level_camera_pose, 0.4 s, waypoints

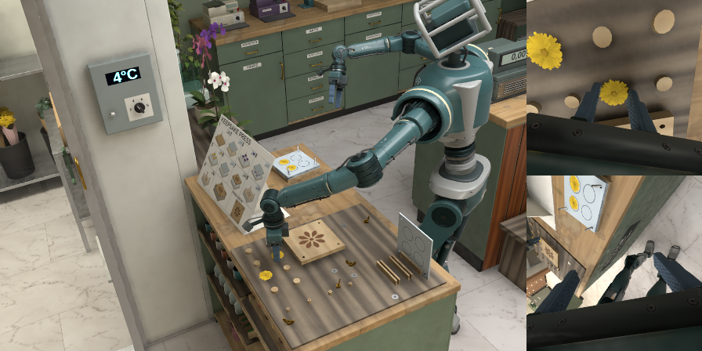R 216 964 2029, -18 82 -55, 30 57 76, 110. L -55 1144 1315, 1 100 1, 2 -1 100, 39. Base. Camera 2034, -5 54 84, 100 9 0
R554741757482582445530557576110 L486786579501600501502499600039 B500500500

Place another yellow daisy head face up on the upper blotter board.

L488777582501600502502498600036
